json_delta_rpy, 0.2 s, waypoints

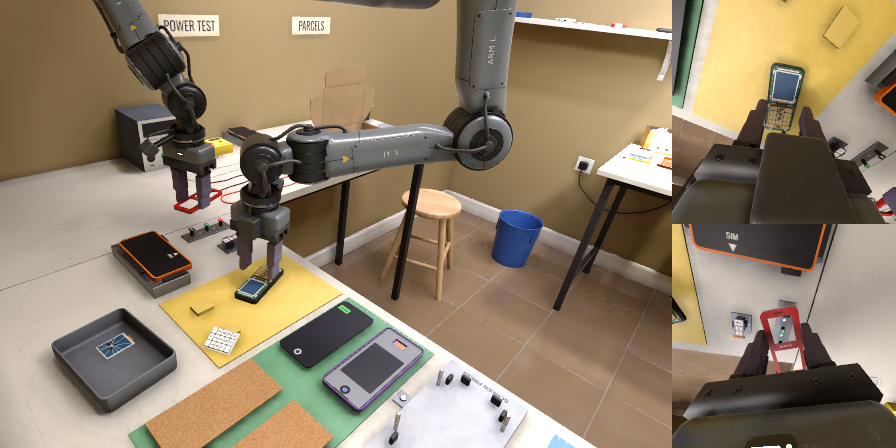R 287 -158 92, 0 0 -100, 35 -94 1, 46. L 286 70 42, 5 2 -100, 37 -93 0, 48. Base. Camera 679 599 506, -65 -58 -49, -69 72 8

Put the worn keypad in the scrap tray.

{"right": {"position": {"x": 0.0, "y": 0.2, "z": 0.2}, "grip": 0.39}, "left": {"position": {"x": -17.6, "y": -7.4, "z": -7.0}, "rotation": {"roll": -1.1, "pitch": 2.4, "yaw": 0.0}}, "base": {"forward": 0.0, "left": 0.1, "turn_left": 0.0}}
